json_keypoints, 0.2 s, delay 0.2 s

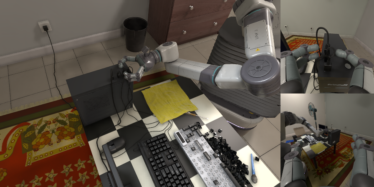R 651 -38 489, -28 96 -7, 96 28 3, 126, tips 0 -75 146, 12 74 147, -12 74 147. L 502 667 288, 50 85 -14, 86 -51 1, 39, tips 0 29 129, 12 -27 131, -12 -27 131. Camera 170 1085 839, 29 -53 -80, -84 -54 5
{"right": {"points": [684.3, -153.3, 497.6, 580.7, -59.0, 486.8, 720.8, -17.8, 491.6], "thumb": [0.0, -74.9, 145.6], "index": [11.5, 73.6, 146.7], "middle": [-11.5, 73.6, 146.7]}, "left": {"points": [441.5, 565.2, 305.0, 527.4, 652.5, 288.3, 476.8, 682.4, 288.0], "thumb": [0.0, 28.7, 129.4], "index": [11.5, -27.2, 130.5], "middle": [-11.5, -27.4, 130.5]}}

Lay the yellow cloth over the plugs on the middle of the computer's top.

{"right": {"points": [684.3, -153.2, 497.6, 580.7, -58.9, 486.8, 720.8, -17.7, 491.6]}, "left": {"points": [439.5, 564.7, 305.1, 533.9, 646.9, 288.6, 466.2, 686.9, 288.1], "thumb": [0.0, 39.9, 139.4], "index": [11.5, -39.4, 141.5], "middle": [-11.5, -40.8, 142.5]}}
